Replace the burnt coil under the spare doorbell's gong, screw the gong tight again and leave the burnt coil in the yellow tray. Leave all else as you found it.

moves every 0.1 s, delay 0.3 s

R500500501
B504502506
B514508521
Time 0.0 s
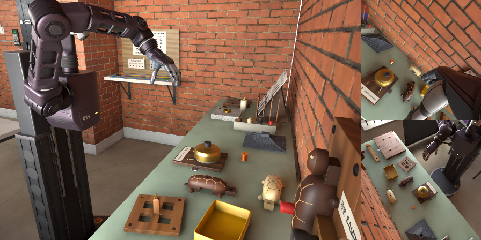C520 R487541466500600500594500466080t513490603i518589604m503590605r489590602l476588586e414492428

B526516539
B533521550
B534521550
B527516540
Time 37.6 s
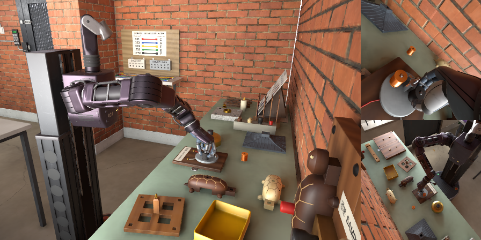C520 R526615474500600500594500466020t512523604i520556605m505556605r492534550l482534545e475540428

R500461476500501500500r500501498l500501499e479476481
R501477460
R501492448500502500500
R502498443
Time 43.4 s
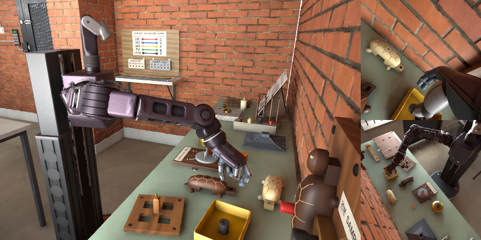C520 R538598405500600500591500458040t512513604i520566605m505566605r492534555l482533550e451540403

R519499556
R519499555
R520499556e528499538
R520499555e526498541
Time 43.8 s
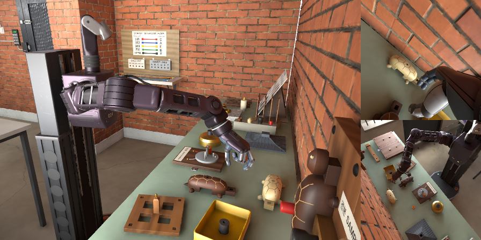C520 R546598426500600500591500458040t512513604i520566605m505566605r492534555l482533550e463539413

R520499555
R519500555
R519500556
R520499556
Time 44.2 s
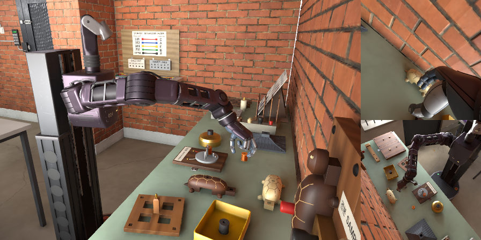C520 R555598447500600500591500458040t512513604i520566605m505566605r492534555l482533550e474538427

R519501554
R516511547
R512523537
R507529522e504530527
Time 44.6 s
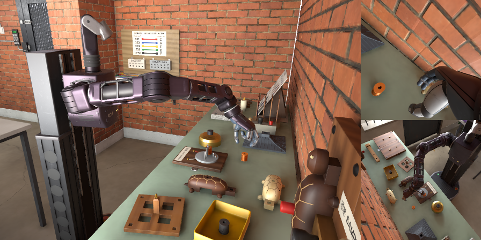C520 R563598469500600500591500458040t512513604i520566605m505566605r492534555l482533550e482541446

R503527509e501526511
R500516501
R499506499
hold
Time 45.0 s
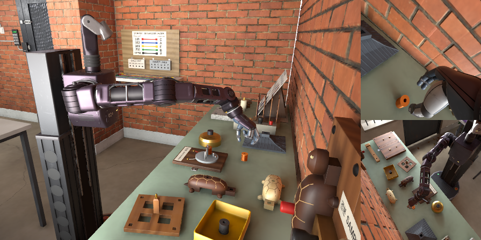C520 R568605484500600500591500458040t512513604i520566605m505566605r492534555l482533550e486551463

hold
hold
R499510500t500503500i500498500m500498500
R498521500t501508499i500496500m500496499r500500499l500500499
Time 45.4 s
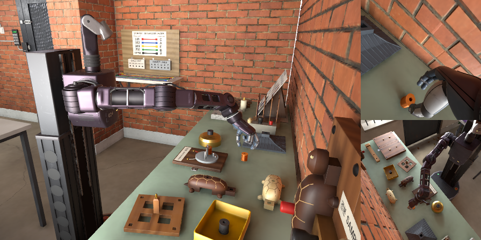C520 R568610484500600500591500458040t512513604i520566605m505566605r492534555l482533550e486555464

R498528500t500503500i500499500m500498500r500499500l501500500e499523501
R498524500t500499500m500501500l501500500e498523499
R498516500m500501500r500500501l500500501e499518500
Rm500501500e499507500
hold
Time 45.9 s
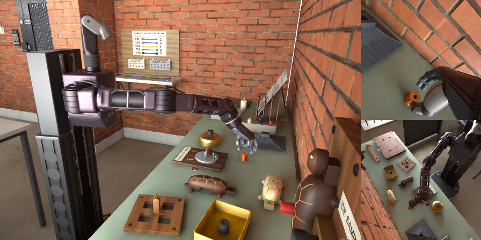C520 R568616484500600500591500458032t513518604i520563605m505563605r492534555l482533550e486559464

Rt500506500i500494500m500494500
Rt500512500i500488500m500488500
Ri500488500m500488500
Rt500503500i500498500m500499500l500500499
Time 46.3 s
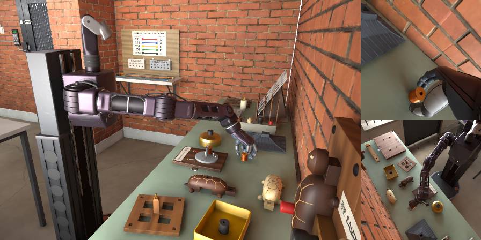C520 R568620483500600500591500458036t513515604i520564605m505564605r492534556l482533550e486563464

Rt501508498i499499499m500498498r500500498l500500498
Rt501515495i499497498m499496497
Rt501515495i499494498m499493497r500500497l501500498
Rt501515496i499491498m499491497l501501498
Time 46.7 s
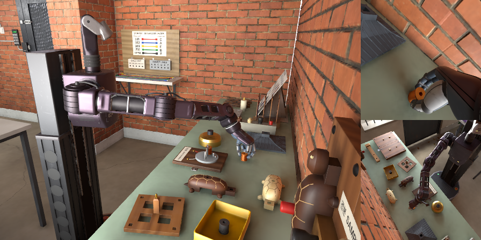C520 R568620483500600500591500458021t513521605i520555606m506556606r492534556l482533550e486563464

Rm500490497r500500498
Rr500500498l500500498
Rr500500498l500500498
hold
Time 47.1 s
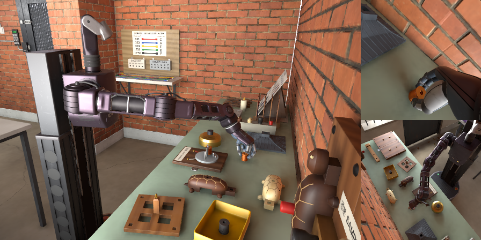C520 R568620483500600500591500458019t513525604i520556605m505557605r492534553l482533548e486563464

R499491500t501516495i499493498m500493497r500500498l500500498
R499478500
R499462500
R498450501r500501498l500501499
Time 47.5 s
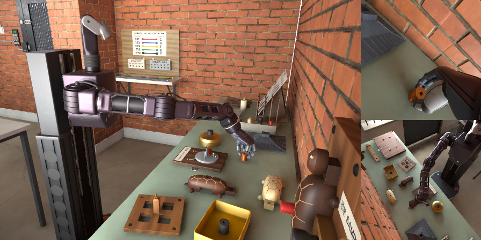C520 R568620483500600500591500458019t513523604i520555605m505556605r492534551l482534545e486563464

R488451499500499500500
R472463495500498500500
R456478491500497500500
R447490489500497500500r499501499l500501499e483469448
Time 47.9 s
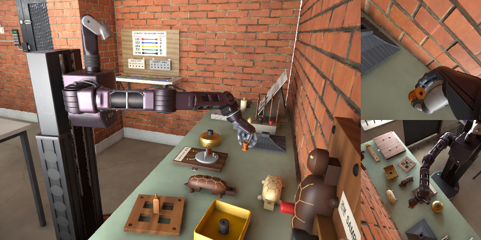C520 R568605483500600500591500458019t513523604i520555605m505556605r492534549l482534544e486556461

R442497488500497501500e480461457
R441501488500497502500e478461465
R442503489e479473469
R447506490500498501500e481486471
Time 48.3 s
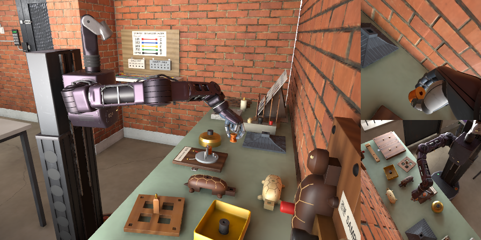C520 R551597480502600500592498462019t513524604i520555605m505556605r492535548l482535543e482544443

R459512492500498501500
R474519495
R488519499
R496512501
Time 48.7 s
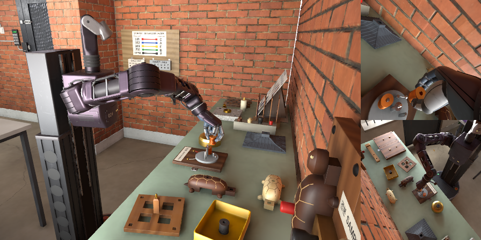C520 R530599476501600500594499465019t513524604i520555605m505556605r491535547l482536543e474533431

hold
hold
hold
R499500502
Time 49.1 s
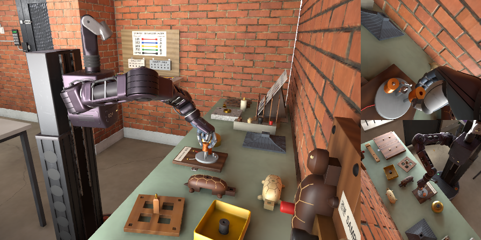C520 R526605475500600500594500465019t513524604i520555605m505556605r491535547l482536543e473535427

R499502502
R499504502
R499505501
R500506501
R500506501
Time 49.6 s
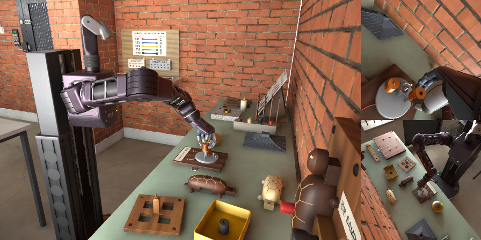C520 R526605475500600500594500465019t513524604i520555605m505556605r491535547l482536543e473536427

R499506502
R499505501
R499505501
R499505501
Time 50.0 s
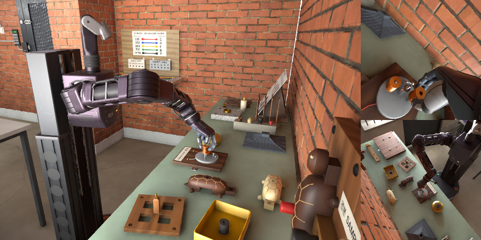C520 R526608475500600500594500465019t513524604i520555605m505556605r491535547l482536543e473537428

R499506501
R499506501
R499506501t500515495r500501500
R500505501
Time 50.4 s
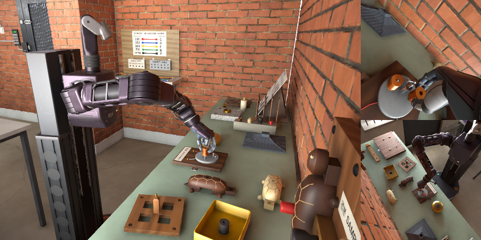C520 R526610475500600500594500465019t513524604i520555605m505556605r491535547l482536543e474538428

R500505501
R499505501
R499506501
R499506502
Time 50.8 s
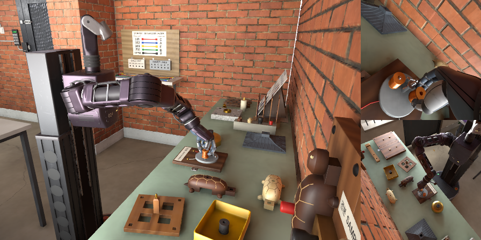C520 R526613475500600500594500465019t512524604i520555605m505556605r491536547l482536543e474540428

hold
hold
Rt501514496i499494498m500493498
Rt501506498i499497499m500497499
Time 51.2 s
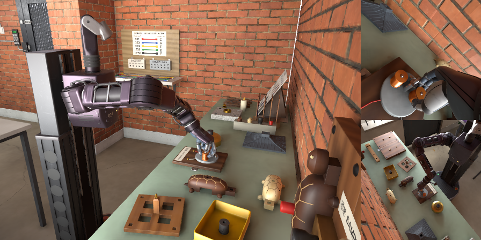C520 R526615475500600500594500465019t512524604i520555605m505556605r491536547l482536543e475542428

Rt500499500i500501500m500501500
Rt500497500i500503500m500503500
Rt500496500i500505500m500504500
Rt500496500m500504500
Ri500503500m500502500r500499501l500499501
Rt501498500i500502500r500500503l500500502
Rt501497500i500503500m500502500r500498505l500499503
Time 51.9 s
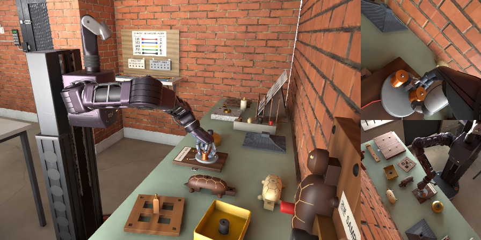C520 R526615475500600500594500465026t511520604i520559605m505560605r491536547l482536543e475542428

R500489501t501495500i500505500m500504500r500499503l501498505
R500475501m500504500r500498503
R500461506500498500500r500499503l500500502
R501455514500497500500l500500501e495469508
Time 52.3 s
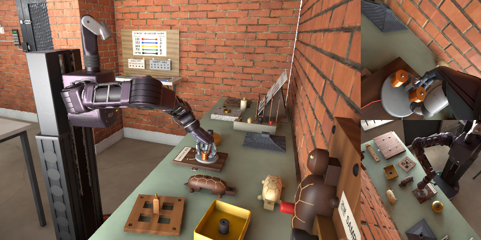C520 R526615475500600500594500465032t512517604i520562605m505562605r492535551l481535545e475542428

R505464530500493500500l500500501e501467523
R508481545500489500500r500500502l501499502e509479534
R510495555500486500500l500500501
R511499559500486500500l500500501e517509537
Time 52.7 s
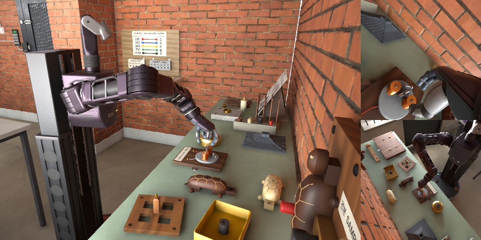C520 R526600478500600500595500468039t512513604i520565605m505565605r492533554l482533548e473534429

R511499558500486500500
R511499559500486500500
R510500557500485499500
R509501556501486499500
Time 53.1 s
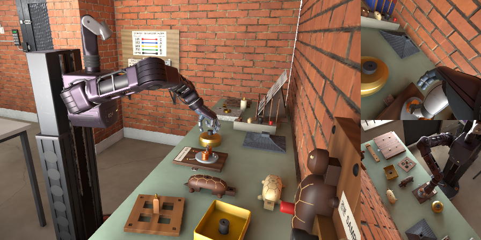C520 R531598499500600500599500485040t512513604i520566605m505565605r492533556l482533550e478530442

R508505546501488499500
R505510531500493500500e506521519
R503509516500496500500e505519509
hold
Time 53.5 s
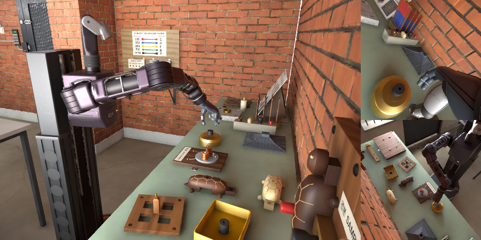C520 R535598520500600500600500504040t512513604i520566605m505565605r492533556l482533550e483534458

R500501501
hold
hold
hold
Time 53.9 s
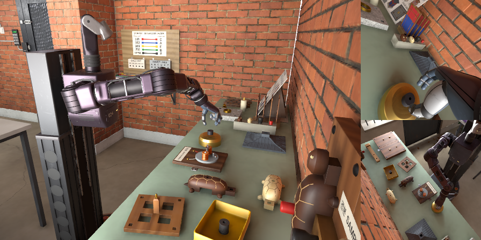C520 R537601526499600500600501510040t512513604i520566605m505565605r492533556l482533550e485540464

hold
R499500499
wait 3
R499510501t500502500i500499500e502512499
R499521501t501508500i499496500m500497500r500501499l500500499e503523497
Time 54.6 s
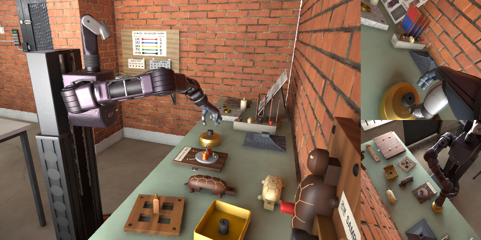C520 R536601526500600500600500509040t512513604i520566605m505565605r492533556l482533550e485541464

R499526500t500504500i500498500m500498500l501500500e504529498
R499523500t501510499i499495500m500495499r500501498l501500499e503528498
R499514500t500497500i500501500m500500501r500500501l500500501
Rm500501500
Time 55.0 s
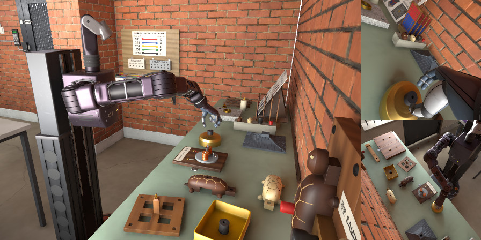C520 R536605526499600500600501510037t513515604i520564605m505565605r492534555l482533550e485545463

hold
R499500501t499505500i500494500m500494500
Rt500511500i500489500m500488500
Rt500508500i500491500m500491500
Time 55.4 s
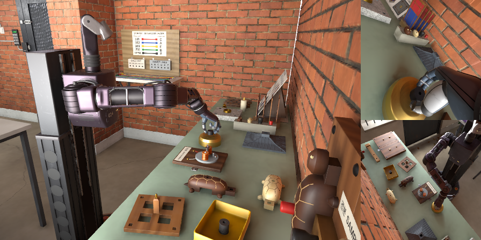C520 R536611526500600500600500509032t513518604i520563605m505563605r492534555l482533550e486552463

Ri500499499m500499499r500500499l501500499
Rt501511497i499498498m500497497r500500497l501500498
Rt501517495i499494498m500494497
Rm500493497l500500498
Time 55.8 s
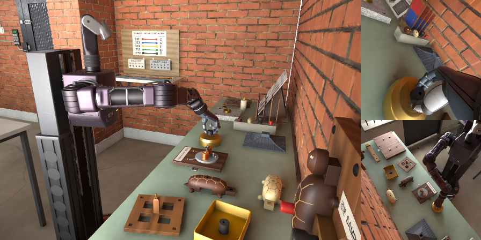C520 R537611526500600500600500509024t513521605i520557606m505557606r492534556l482533551e486552463

Rt501516495i499491498m500491497r500500498l500500498
Rt501513496i499493498r500500498
Rt501510497i499494499m500493498r500500498l501500498
Rr500500498
Rr500500498l500500498
R499491500r500500498l500500498e500500498
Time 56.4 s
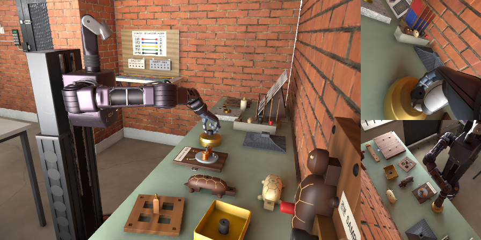C520 R536611526500600500600500509022t513522604i520557605m506558605r492534552l482533547e486552463

R499476500e499493495
R499458500t500513497r500501498l500501498
R498444498e496465496
R496447488500496499500t501514496i500494498e494465484
R494463473500489499500t501516495i499493498m499492497r500501499l500501499
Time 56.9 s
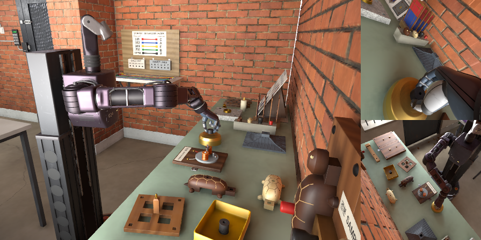C520 R537608526499600500600501509022t513522604i519557605m506558605r492534549l482533545e486552462

R492481458500483500500t501517495i499492498m499491497
R492491449500480500500
R490497445500479501500r499501499
R489499445500479501500
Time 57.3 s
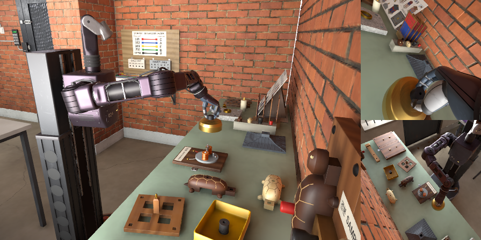C520 R535590522500600500599500515022t513523604i520557605m506558605r492535548l482534543e484540455

R489500446500479500500
R490500447500478500500
R492507455500481500500
R494518468500487500500
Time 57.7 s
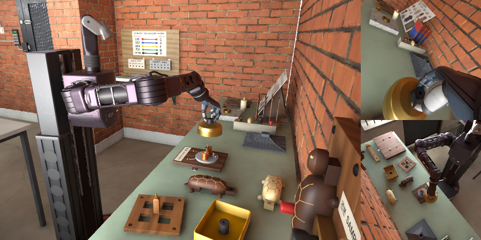C520 R532588501500600500591500542022t512523604i520557605m505558605r491536547l482535543e477541432

R496526483499493500500
R498529494
R499522499
R499511501500500500500
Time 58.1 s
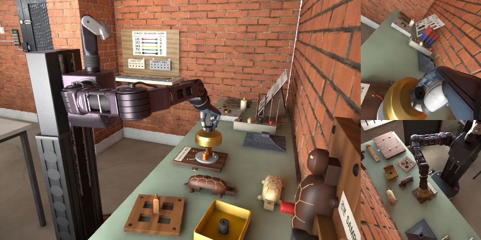C520 R529591483500600501578499563022t512523604i520557605m505558605r491536547l482535543e468547416

hold
hold
hold
hold
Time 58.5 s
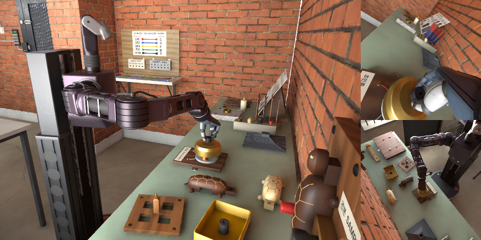C520 R528600481500600500576500565022t512523604i520557605m505558605r491536547l482535543e467552415

hold
hold
R499498502
hold
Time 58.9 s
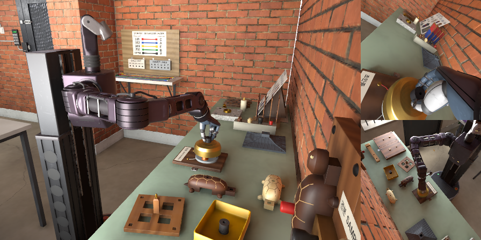C520 R528601481500600500576500565022t512523604i520557605m505558605r491536547l482535543e467552415

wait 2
R499500501
R500502502
R500504502
R500504502
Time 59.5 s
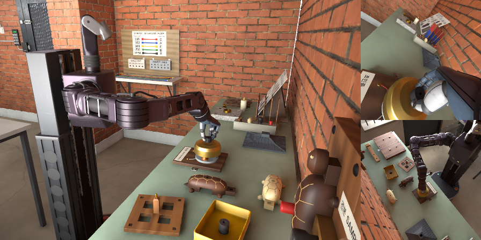C520 R528600481500600500576500565022t512523604i520557605m505558605r491536547l482535543e467552415

R499504501
R499505501
R499505501
R499505501
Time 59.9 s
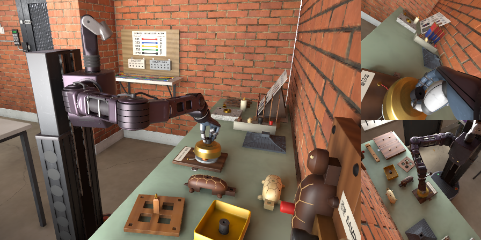C520 R529602481500600500576500565022t512523604i520557605m505558605r491536547l482535543e467553415

R500505501
R500499501
R500495502
hold
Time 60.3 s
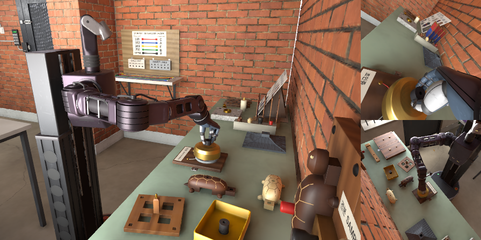C520 R528604481500600500576500565022t512522604i520557605m505557605r491536547l482535543e467554415

hold
hold
hold
R500497502500519500500
R500498501500538500500
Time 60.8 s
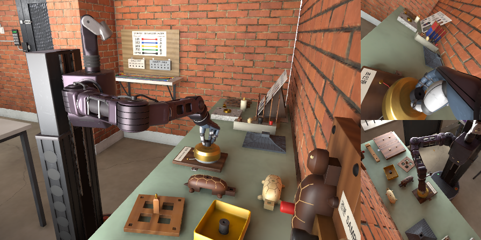C520 R528604481500600500576500565022t512522604i520556605m505557605r491536547l482535543e467554415

R499498502500551499500
R500498502500552499500e515491521
R500499502500552500500e519480530
R500498501499549500500e519468536
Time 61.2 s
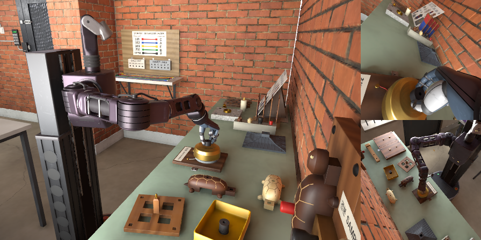C520 R528604481499600500589501545022t512522604i520556605m505557605r491536547l482535543e468553416

R500498501499533499500
Rt503518494i499494498m500493497e506486515
R499499500499503500500
hold
